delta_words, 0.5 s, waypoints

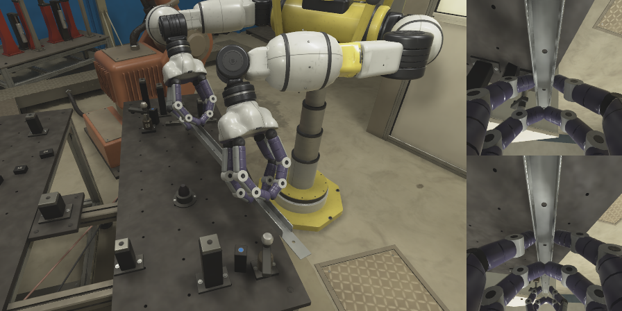R -134 544 930, 23 83 -51, 87 6 49, 25, tips 29 -25 234, 29 26 235, -29 11 229, -29 -10 229. L 74 545 566, 23 81 -54, 87 7 49, 25, tips 30 24 234, 29 -27 234, -29 -10 229, -29 10 229. Camera 684, 0 60 80, 100 0 0

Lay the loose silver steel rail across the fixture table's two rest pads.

R left 38 up 70 away 16 tipnear 1 cw 1 tipleft 1 close 14t500521492i500469488m500486494r500514494 L left 45 up 71 away 11 tipnear 1 cw 1 tipleft 1 close 14t500478491i500531488m500513494r500487494
